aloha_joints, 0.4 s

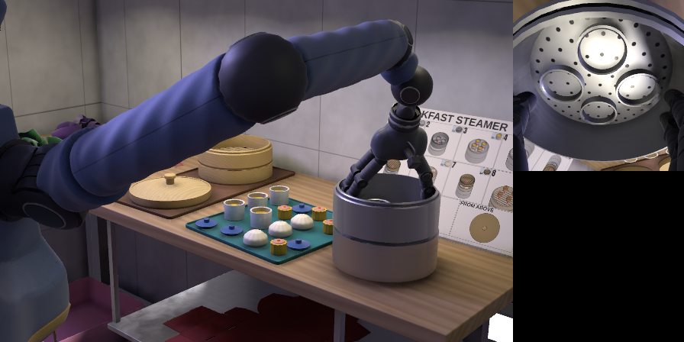R joints 39 126 -38 107 -65 38 -23, 437 -784 977, 32 19 -93, -51 86 0, 152, tips 0 -87 178, 15 89 179, -15 89 179. Torso joints 435. Base. Camera -1017 -1061 1455, 89 35 -28, 37 -93 0
[0.675, 2.196, -0.662, 1.865, -1.132, 0.670, -0.409, 1.00, 0.000, -0.087, 0.178, 0.015, 0.089, 0.179, -0.015, 0.089, 0.179, 0.435, 0.000, 0.000, 0.000]

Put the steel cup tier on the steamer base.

[0.714, 2.189, -0.686, 1.894, -1.124, 0.626, -0.314, 1.00, 0.000, -0.116, 0.162, 0.015, 0.117, 0.163, -0.015, 0.112, 0.167, 0.435, 0.000, 0.000, 0.000]
